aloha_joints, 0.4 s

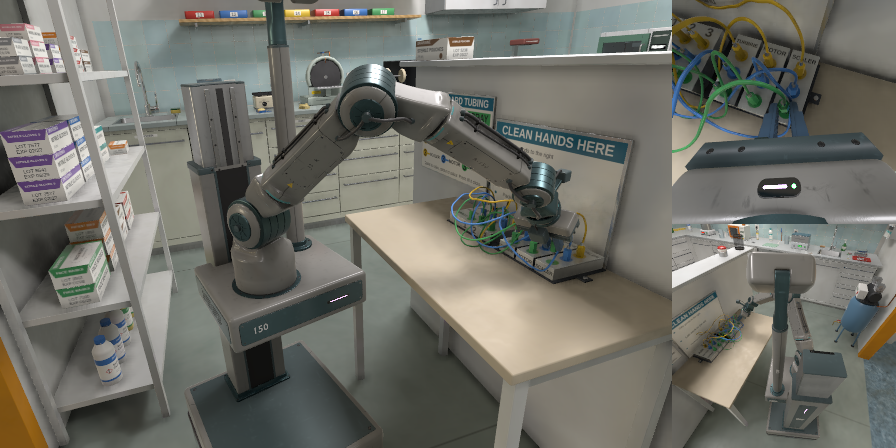R joints -23 43 33 89 21 30 -72, 437 544 789, -10 64 -76, 99 16 1, 16. Torso joints 320. Base. Camera 884 -295 1193, -79 48 -37, 53 84 -5
[-0.405, 0.746, 0.577, 1.560, 0.369, 0.516, -1.261, 0.14, 0.320, 0.000, 0.000, 0.000]

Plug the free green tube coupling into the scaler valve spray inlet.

[-0.406, 0.747, 0.576, 1.560, 0.368, 0.515, -1.260, 0.00, 0.320, 0.000, 0.000, 0.000]
